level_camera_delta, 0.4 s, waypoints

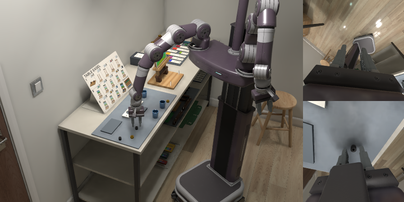R -92 1264 1620, 0 100 0, 99 0 10, 34. L 534 888 1249, 26 96 8, -96 27 -12, 40. Base. Camera 2112, 0 56 83, 100 0 0

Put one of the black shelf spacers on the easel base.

R500523500500500500500 L500500500 B500500500
